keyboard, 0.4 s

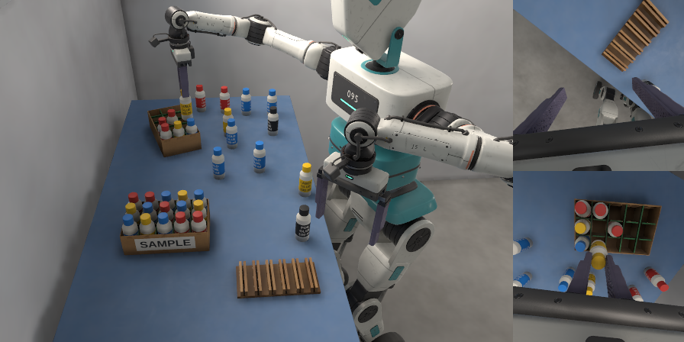R -253 713 1431, 0 100 0, -32 0 95, 26. L 205 706 746, 0 100 0, -78 0 63, 128. Base. Camera 919, 0 60 80, 100 0 0

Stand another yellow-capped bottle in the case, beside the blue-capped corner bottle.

R> f32 x26
